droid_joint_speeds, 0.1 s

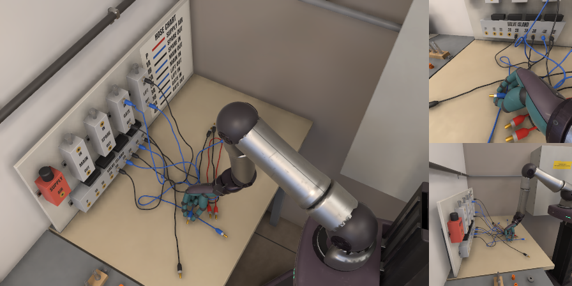R joints 20 65 -15 111 -56 -59 66, 497 -93 16, 17 58 -79, 96 -29 0, 6, tips 15 32 124, 16 60 126, 6 44 66, -10 42 59, -21 41 53. Torso joints 790. Base. Camera 245 507 1280, 16 -57 -80, -96 -27 0

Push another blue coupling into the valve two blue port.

[0.00, 0.03, 0.01, -0.02, 0.02, 0.00, -0.01, 0.94, 0.000, 0.000, 0.000, 0.000, 0.000, 0.000, 0.000, 0.000, 0.000, 0.000, 0.000, 0.000, 0.000, 0.000, 0.000, 0.000, 0.000, 0.000, 0.00]
